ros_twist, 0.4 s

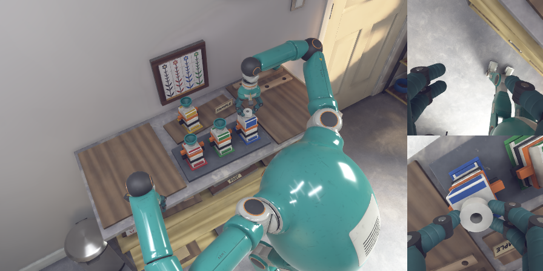R 391 -180 166, 1 1 -100, 74 68 1, 29, tips 0 -24 145, 12 23 147, -12 23 147. L 338 416 181, 0 0 -100, 28 -96 0, 70, tips 0 45 145, 12 -43 147, -12 -43 147. Base. Camera -110 589 1117, 46 -45 -77, -76 -64 -8

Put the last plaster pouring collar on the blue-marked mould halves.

right_twist: {linear: {x: 0.001, y: 0.000, z: -0.016}, angular: {x: 0.00, y: 0.00, z: 0.00}}
right_gripper: {position: 0.014}
right_thumb: {thumb_x: 0.000, thumb_y: 0.000, thumb_z: 0.000}
right_index: {index_x: 0.000, index_y: 0.000, index_z: 0.000}
right_middle: {middle_x: 0.000, middle_y: 0.000, middle_z: 0.000}
left_twist: {linear: {x: 0.000, y: 0.000, z: 0.000}, angular: {x: 0.00, y: 0.00, z: 0.00}}
left_gripper: {position: 0.071}
left_thumb: {thumb_x: 0.000, thumb_y: 0.000, thumb_z: 0.000}
left_index: {index_x: 0.000, index_y: 0.000, index_z: 0.000}
left_middle: {middle_x: 0.000, middle_y: 0.000, middle_z: 0.000}
cmd_vel: {linear: {x: 0.000, y: 0.000}, angular: {z: 0.000}}
